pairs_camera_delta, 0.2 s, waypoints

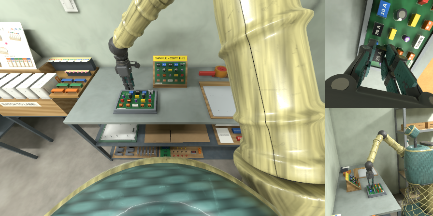R -206 -141 710, 1 66 75, 0 75 -66, 21. Base. Camera 554, 0 -65 -76

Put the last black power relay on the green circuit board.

position x=-31 y=-4 z=+8 rotation rx=+0.3 ry=-0.2 rz=+0.2 grip=-21 | base forward=+0 left=+0 turn_left=+0.0
